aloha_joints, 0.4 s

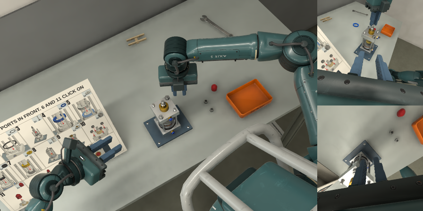R joints 107 21 -104 81 -73 85 85, 512 -79 151, 1 0 -100, -46 -89 -1, 18. L joints 87 81 -80 121 -49 44 -44, 422 180 223, 30 -83 -47, -94 -34 0, 28. Torso joints 337. Base. Camera 43 138 1019, 46 -14 -88, -47 -88 -11
[1.512, 1.406, -1.405, 2.115, -0.853, 0.770, -0.776, 0.26, 1.873, 0.371, -1.807, 1.422, -1.278, 1.487, 1.481, 0.17, 0.337, 0.000, 0.000, 0.000]

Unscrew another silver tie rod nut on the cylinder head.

[1.513, 1.405, -1.405, 2.115, -0.854, 0.770, -0.774, 0.26, 1.898, 0.235, -1.823, 1.308, -1.220, 1.484, 2.057, 0.17, 0.337, 0.000, 0.000, 0.000]
